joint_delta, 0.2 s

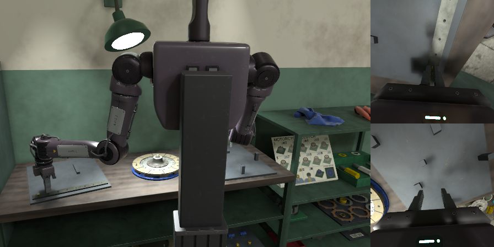R joints 22 -4 17 76 -55 -102 48, 537 -234 127, 0 0 -100, -14 -99 0, 45. L joints 2 10 68 78 -36 -87 -91, 258 599 39, 0 0 -100, -85 -52 0, 8. Torso joints 875. Base. Camera -927 139 689, 95 -10 -29, -9 -100 3

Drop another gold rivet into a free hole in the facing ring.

L517476515552485454501492 B500500500
